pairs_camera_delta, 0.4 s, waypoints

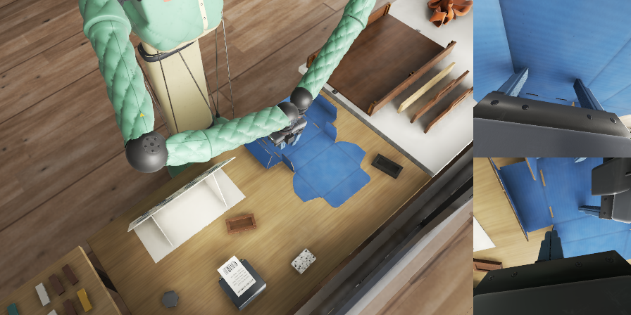R 177 -48 1431, 4 48 88, 80 -54 26, 0. L 211 -97 1562, -20 64 74, 60 68 -43, 91. Base. Camera 1333, -5 -50 -87

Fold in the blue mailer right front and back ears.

R: position x=+54 y=+69 z=-27 rotation rx=-1.0 ry=+0.3 rz=-0.1 grip=+5 | L: position x=-1 y=+5 z=+10 rotation rx=+0.0 ry=+0.1 rz=+0.3 grip=+1 | base forward=+0 left=+0 turn_left=+0.0
